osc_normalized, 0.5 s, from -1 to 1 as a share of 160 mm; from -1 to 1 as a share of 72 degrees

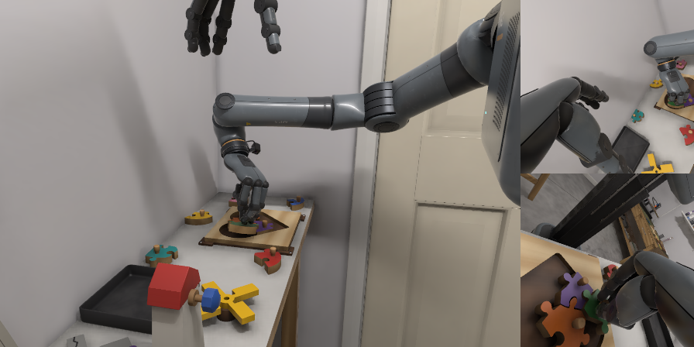R 547 -212 54, 5 27 -96, -88 46 8, 2, tips 17 35 124, 24 55 125, 6 54 125, -13 42 57. L 450 -2 403, 0 0 -100, -96 26 0, 96, tips 17 13 122, 29 -106 123, 6 -107 125, -18 -107 121. Base. Camera 181 509 376, 41 -87 -27, -91 -42 1

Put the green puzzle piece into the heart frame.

[0.011, 0.027, -0.051, -0.110, 0.037, -0.009, 1.00, 0.000, 0.000, 0.000, 0.000, 0.000, 0.000, 0.000, 0.000, 0.000, 0.000, 0.000, 0.000, 0.000, 0.000, 0.000, 0.000, 0.000, 0.000, -1.00, 0.000, 0.000, 0.000, 0.000, 0.000, 0.000, 0.000, 0.000, 0.000, 0.000, 0.000, 0.000, 0.000, 0.000, 0.000]
